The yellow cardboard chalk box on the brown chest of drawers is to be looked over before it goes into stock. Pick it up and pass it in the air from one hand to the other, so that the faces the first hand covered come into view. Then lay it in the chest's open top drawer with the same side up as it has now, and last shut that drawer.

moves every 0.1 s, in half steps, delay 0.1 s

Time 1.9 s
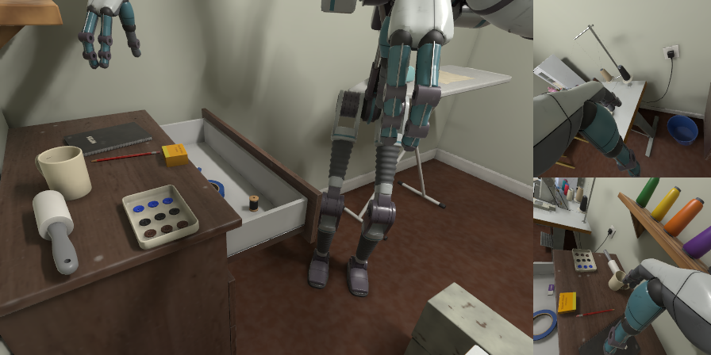C532 R413534443500600500481500402119t521486652i530630654m506630655e463403536 L546531347499600499519501598119t521513652i530370654m506370654e662510382

hold
Ri499500500m500498500
Ri497500500m500476498
Ri494500500m501446482
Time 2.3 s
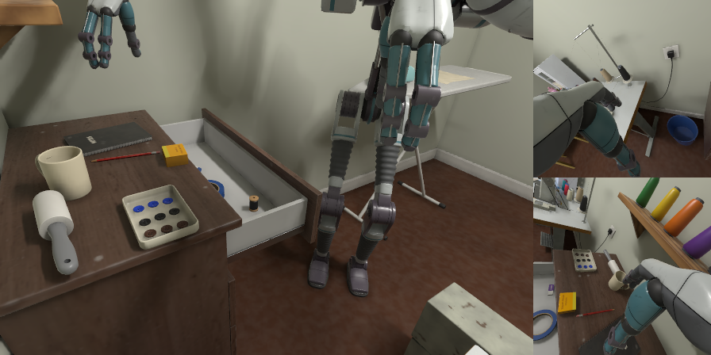C532 R413534443500600500481500402119t521486652i529630654m506628654e463403536 L546531347499600499519501598119t521513652i530370654m506370654e662510382

Ri493500499m502434454
Rm502453449
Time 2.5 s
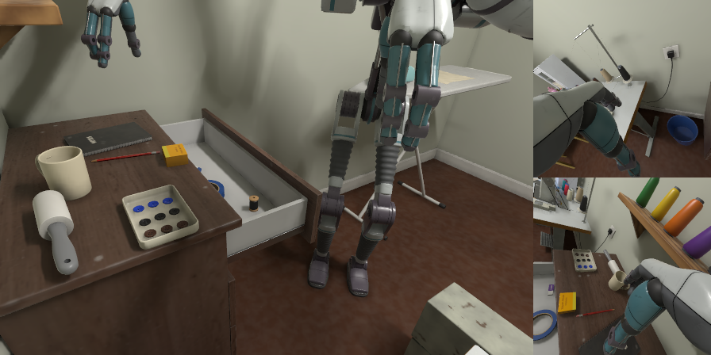C532 R413534443500600500481500402101t521486652i525629653m506587644e463403536 L546531347499600499519501598119t521513652i530370654m506370654e662510382

Rm502480464
hold
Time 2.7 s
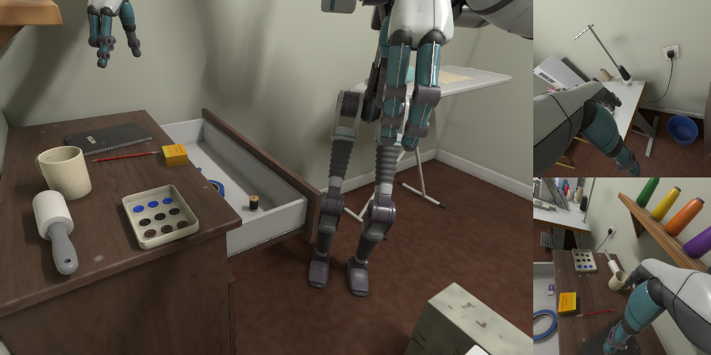C532 R413534443500600500481500402085t521486652i522626654m508556606e463403536 L546531347499600499519501598119t521513652i530370654m506370654e662510382

Rm500499492
Ri499499500m500500494
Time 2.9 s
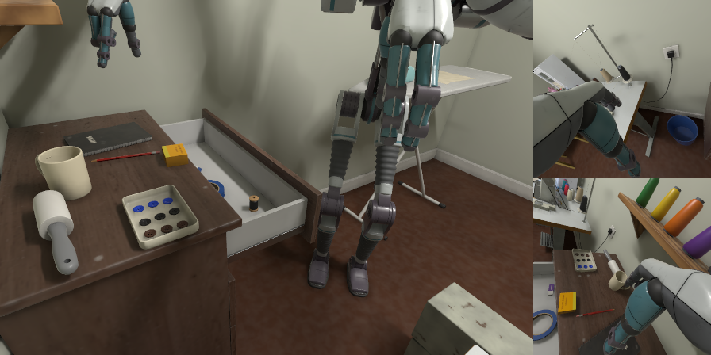C532 R413534443500600500481500402083t521486652i522625654m508554597e463403536 L546531347499600499519501598119t521513652i530370654m506370654e662510382

R505498496500498500500t500503501i499496500m500500496 L490504505502502501500t500497501i500503501m500504500
R512494491498496499500t500507501i500494500 L474512517504508505500t500493501i500507501m500507500
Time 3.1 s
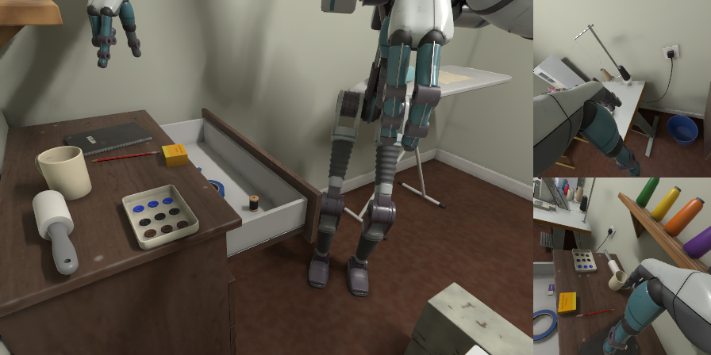C532 R413534442500600500482500402080t521487652i521621655m508554593e464403536 L545531348499600500519500598119t521513652i530371654m506371654e661510382

R520490486499492497500t500510501i500494499 L456522530507512509500t500490501i500510501m500510500
R525488482499490497500t500511501i500493499 L442528538508516510500t500490500i500510500m500510500
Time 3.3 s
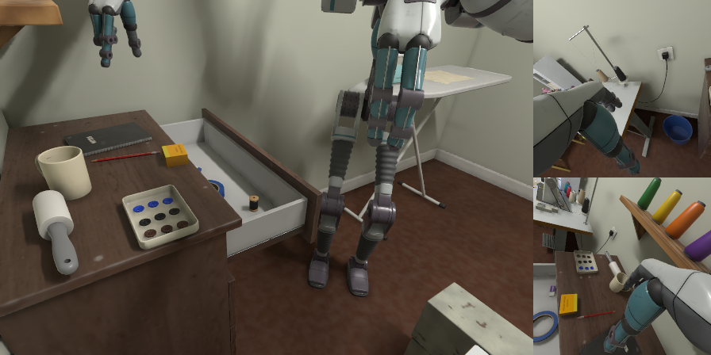C532 R416533441501600499485499401071t522494653i521616655m508554593e464403535 L540533351496600503524498597108t522506653i530378655m506377654e659513383

R530488478498488496500t500510500i500499499 L429530544507518511500t500490500i500509500m500511500e466528505
R533488476497486493500t500504500i500498500 L423532550509518512500t500490500i500510500m500511500e463530508
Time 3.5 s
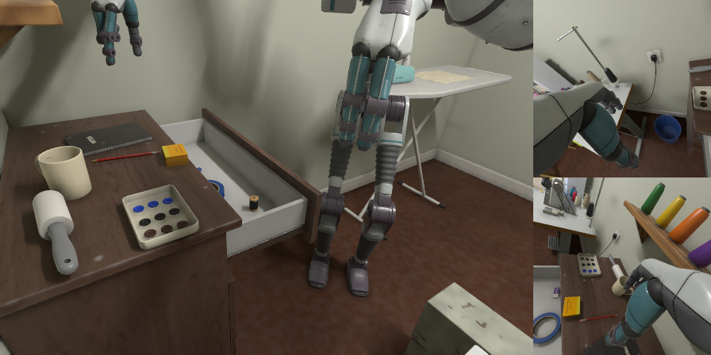C532 R418532439501600499488499401065t522498653i521613655m508554593e464402535 L535536354494600505529497596098t522501653i530383655m506382654e657515383

R534490478497484493500t500504500 L420532555511518513500t500489500i500510500m500511500e459534510
R536492479497480493500i500496500 L419532554511520513500t500495500i500503500m500505500e458536512
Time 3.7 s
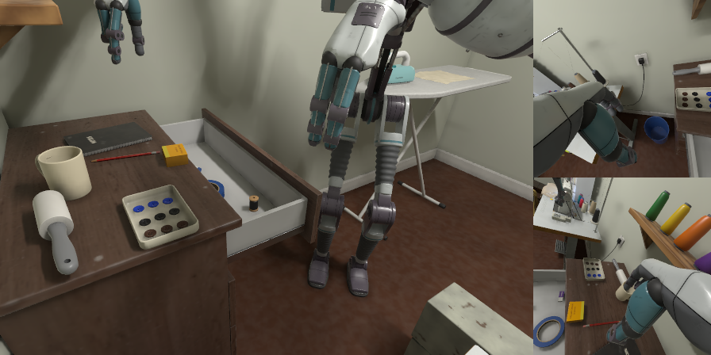C532 R422530437504600498493498400062t522502653i521613655m508554593e464402535 L526539360490599509536495593085t522495653i530390655m506389654e653518384

R535496481497480493500t500508501i501491501m500500497 L419534554509520512500t500496500i500503500m500504500e455536513
R531500484496480491500t500501500i500499500m500501500 L419532554508518514500t500498500m500501500e454536514
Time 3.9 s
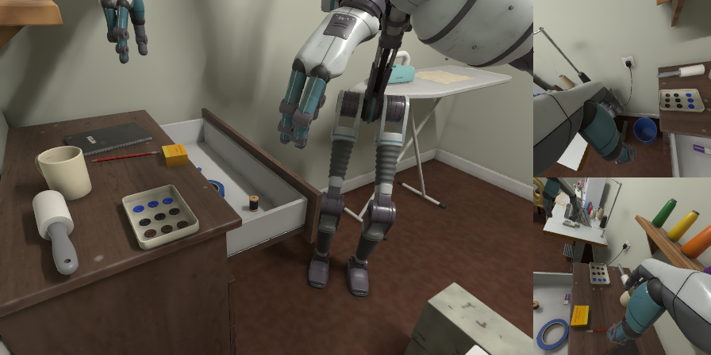C532 R426530434506600497501497400059t522504654i521611655m508554593e463403535 L517543366486598514543493590078t522491653i530392655m506393654e648521385

R529506487496480491500i500503500m500500501 L418530555510518515500t500490500i500507500m500504500e455536517
R526512492497480493500 L418530555511518513500t500499500i500501500m500501500
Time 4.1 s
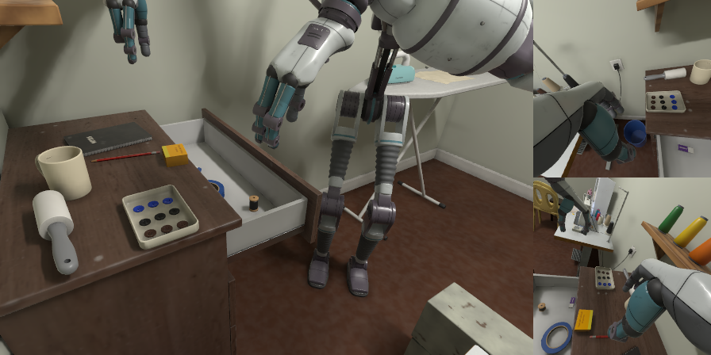C532 R430530433509600497508496400055t522506654i522608655m508555592e462405536 L508546372483597518549493587075t522490653i530394655m506394654e643525387

R522514495497480493500 L420532555509518512500t500496500i500502500m500502500
R520518498496480491500 L420534555509518512500t500503500i500498500m500499500
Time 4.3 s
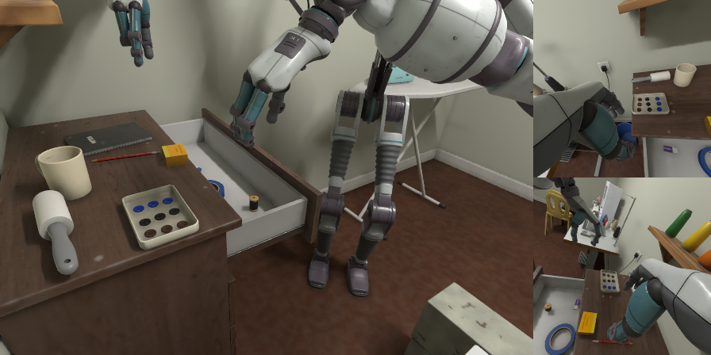C532 R433532432512599496518494402058t522504654i522612655m508554593e458409536 L496550380480595524557492581070t522486653i530396655m506396654e634530390

R516522500495480492500 L420534555510518515500e452532525
R515524502497480493500 L419532556510518515500t500503500e452530525
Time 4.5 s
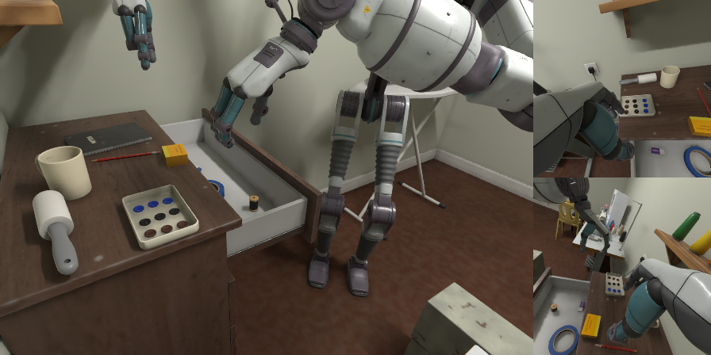C532 R435533432515599496523493403059t522504654i522612655m508554593e456411537 L490553385478593528562491578070t522487653i530396655m506396654e631532391

R513526506498480492500 L422534556510520515500e453524523
R509530508498482492500 L422538556511520513500e460496509
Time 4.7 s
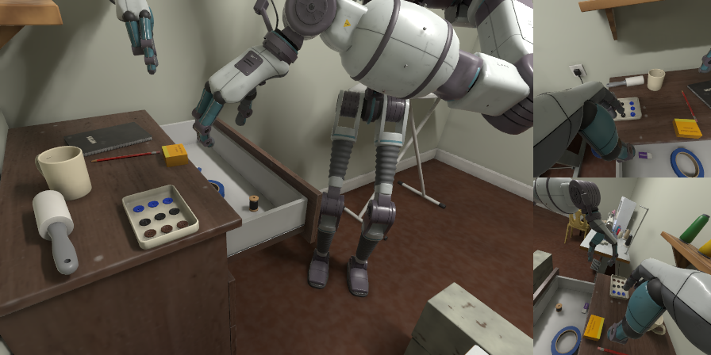C532 R436536432517598496531491405059t522504654i522612655m508554593e453415537 L481556392476591533568492573072t522488653i530395655m506395654e626535394

R508528507497484493500 L422538556511520513500e464466494
R507528509497484493500 L425542555510520515500e463456492
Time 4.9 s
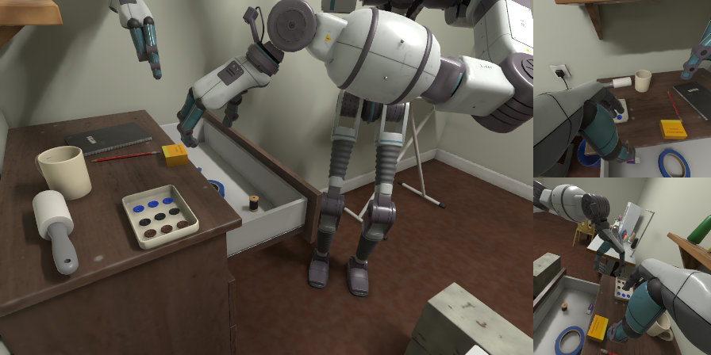C532 R437539433520598496536489408059t522504654i522612655m508554593e451419537 L472561398474589539574492567073t522488653i530395655m506395654e621535395

R504526509499484495500 L430544554511520516500e463456496
R504524509498486496500 L435544550511520516500e458468503
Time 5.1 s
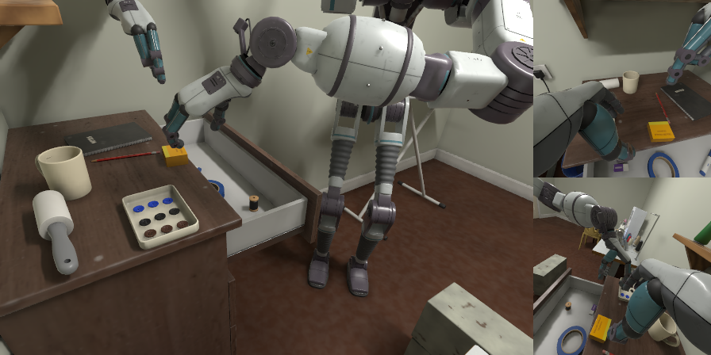C532 R438542434523597497542487410059t522504654i522612655m508554593e448423538 L464565405473586544580494560073t522489653i530395655m506395654e616530395

R503522507498488496500 L445544541512520514500e459502517
R503522507498490496500 L457542537511518513500e464534529
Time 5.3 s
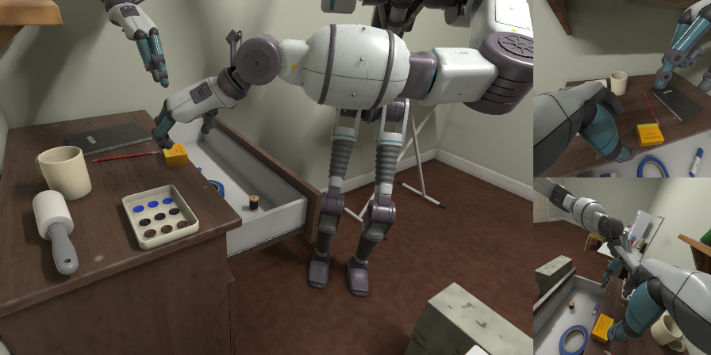C532 R439545435524597497546486413059t522504654i522612655m508554593e446427537 L457570411473582550584496553073t522489653i530395655m506395654e611526395

R501516505499492497500 L466536529509514512500e471540532
R503514507499494497500 L475530522505512510500
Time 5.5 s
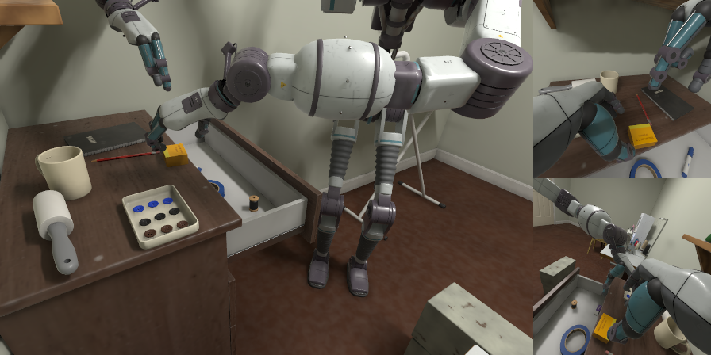C532 R439547436525597497549484414059t522504654i522612655m508554593e445430537 L452574415472579555588498547073t522489653i530395655m506395654e607529398

R502508504499494497500 L485518514505508508500
L495508504
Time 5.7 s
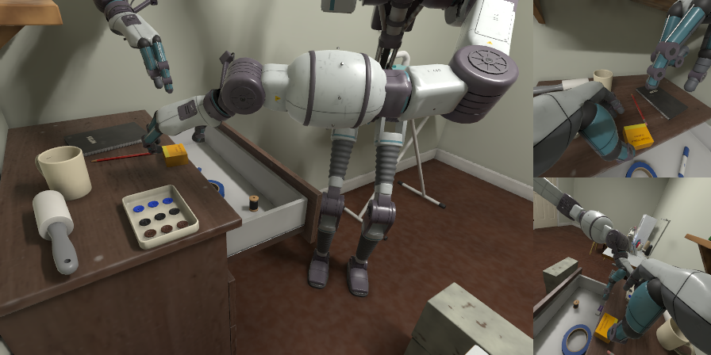C532 R439548436527596497551484416059t522504654i522612655m508554593e444431537 L450577417472577557590500543073t522489653i530395655m506395654e604533401

R500500500
hold
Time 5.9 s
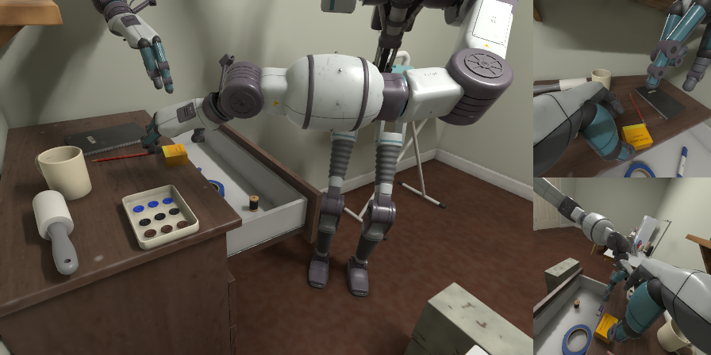C532 R439548436527596498552483416059t522504654i522612655m508554593e443432537 L449577417472576558590500543073t522489653i530395655m506395654e603535403

hold
L496510507
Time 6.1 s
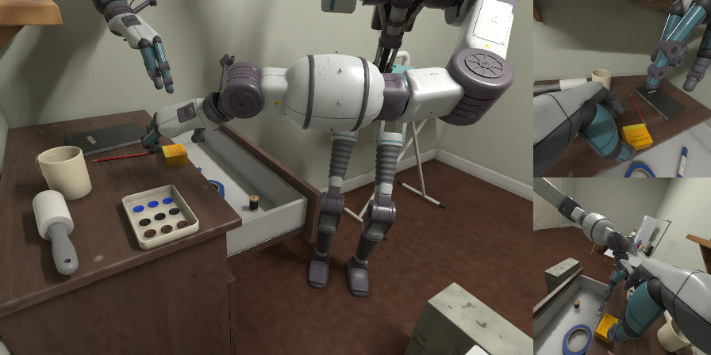C532 R439548436527596498552483416059t522504654i522612655m508554593e443432537 L449577417472576558590500543073t522489653i530395655m506395654e603535403

L491524515
L485534521
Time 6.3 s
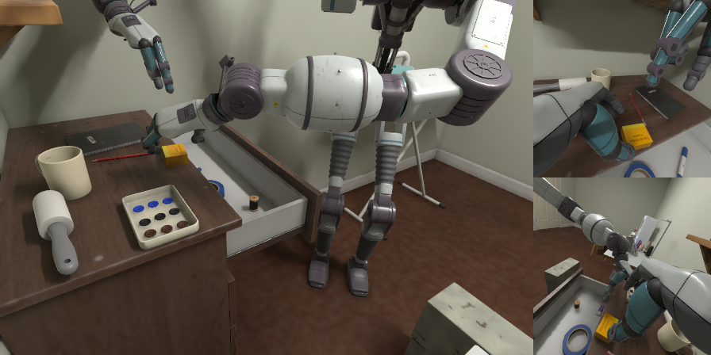C532 R439548436527596498552483416059t522504654i522612655m508554593e443432537 L449579418472576558590500543073t522489653i530395655m506395654e603535403

L483538525498502499500
L486538524
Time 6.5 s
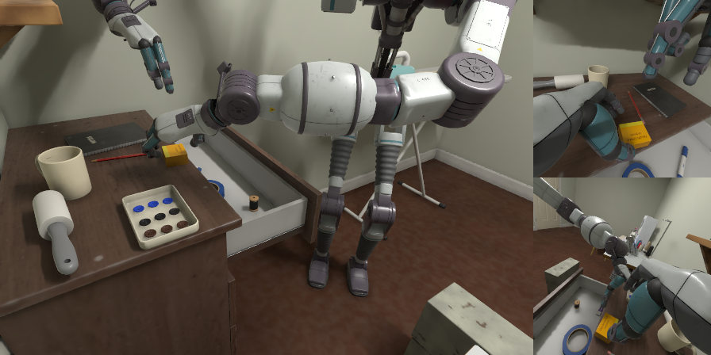C532 R439548436527596498552483416059t522504654i522612655m508554593e443432537 L447583421472576558590500543073t522489653i530395655m506395654e601537405

L489534519500500500500t500499500
L492528514t500496500i500503500m500504500e492508509
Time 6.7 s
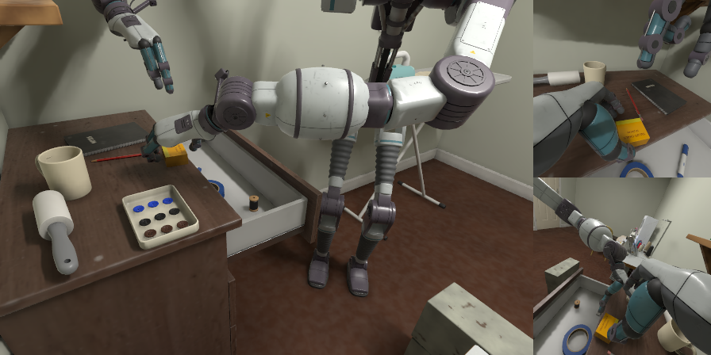C532 R439548436527596498552483416059t522504654i522612655m508554593e443432537 L446587423473577558591500542073t522489653i530395655m506395654e599539407

L496522511t500495500i500504500m500505500
L497510505i500504500m500505500
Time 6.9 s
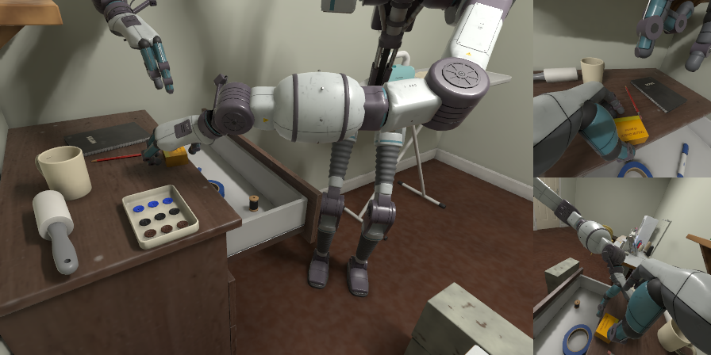C532 R439548436527596498552483416059t522504654i522612655m508554593e443432537 L445590425473577558591500542069t522486653i530397655m506397655e598540408

R500500500 L499504502t499500500i500500499m500501500
Lt500496500i500502500m500501500
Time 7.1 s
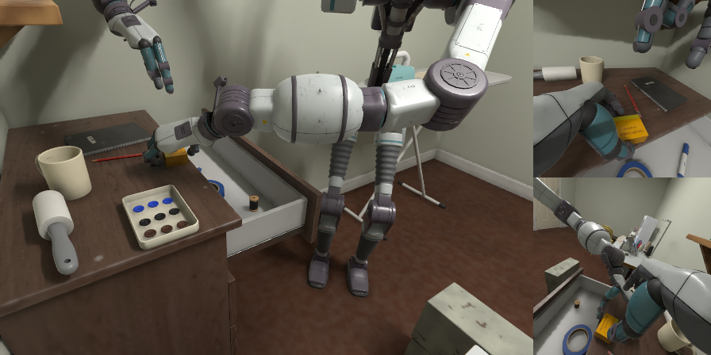C532 R439548436527596498552483416059t522504654i522612655m508554593e443432537 L445591425473577558591500543064t522484653i530399655m506400655e598541409

Lt500493500i500504500m500502500
Lt501490499i500507500m500503499
L499502502t500491499i500506499m500504499
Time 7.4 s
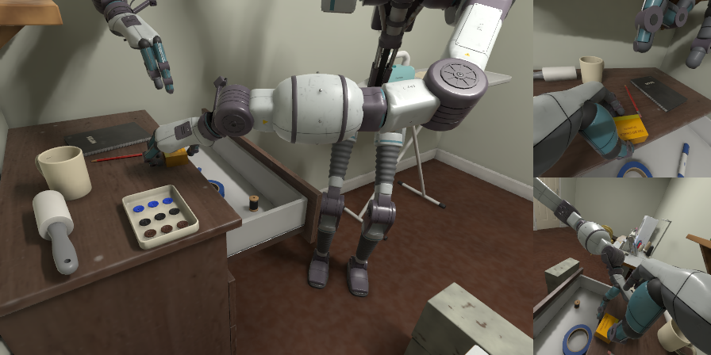C532 R439548436527596498552483416059t522504654i522612655m508554593e443432537 L445591425473577558590500543058t522480653i530402655m506401654e598541409

Lt500491499i500507499m500506499
hold
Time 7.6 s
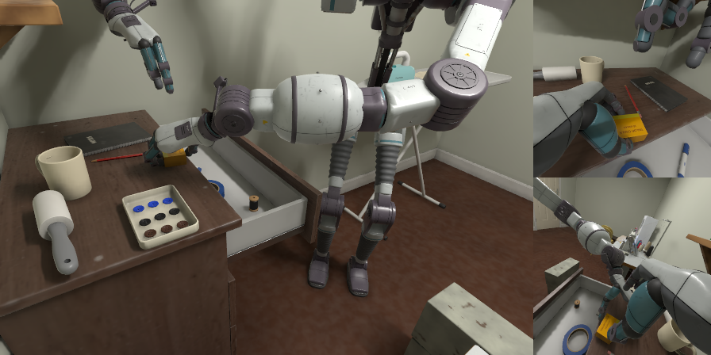C532 R439548436527596498552483416059t522504654i522612655m508554593e443432537 L445591425473577558590500543053t522477653i530404654m506402654e598541409

Lt500492499i500506500m500505500
Lt500491499i500506500
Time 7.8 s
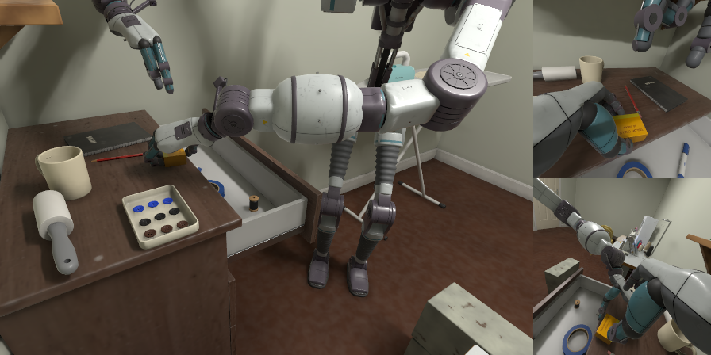C532 R439548436527596498552483416059t522504654i522612655m508554593e443432537 L445591425473577558590500543052t522477653i530405654m506404654e598541409

hold
L500502500
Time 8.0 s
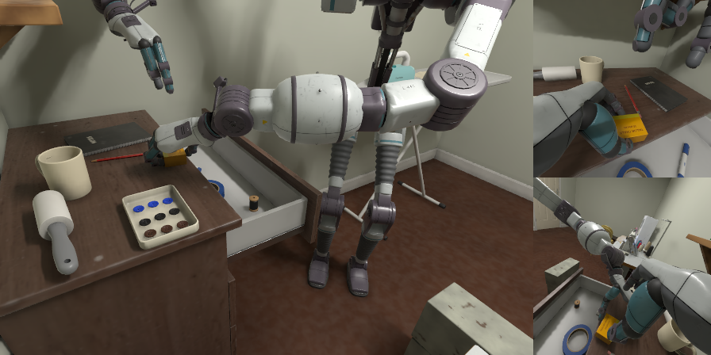C532 R439548436527596498552483416059t522504654i522612655m508554593e443432537 L445591425473577558590500543052t522477653i530405655m506404654e598541409

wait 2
L500484500
L501464498
